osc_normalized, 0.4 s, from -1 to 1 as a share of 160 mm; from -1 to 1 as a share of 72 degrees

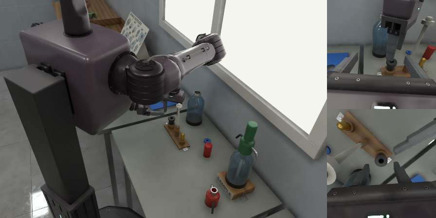R 495 -52 117, 0 0 -100, -28 96 0, 56. L 483 16 125, 70 -68 -21, -69 -72 0, 110. Base. Camera -394 -595 927, 66 44 -61, 57 -82 2

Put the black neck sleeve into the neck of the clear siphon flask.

[0.002, -0.004, -0.132, 0.000, 0.000, 0.000, -0.03, 0.000, 0.000, 0.000, 0.000, 0.000, 0.000, -1.00, 0.000, 0.000, 0.000]
